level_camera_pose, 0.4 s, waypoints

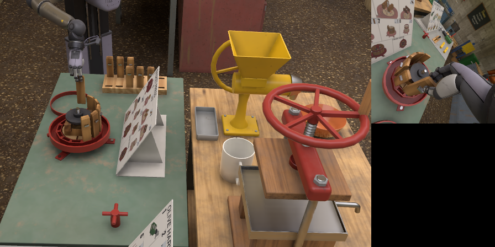R -375 965 1546, 0 100 0, 3 0 -100, 10, tips 13 26 104, 20 49 105, 5 48 105, -8 34 54. Base. Camera 1225, 4 60 80, 100 -6 0
R406741637500600500503500400010t500500500i500500500m500500500r500500500 B500500500

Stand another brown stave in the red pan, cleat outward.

R406757634501600500505500400006t500502500m500498499
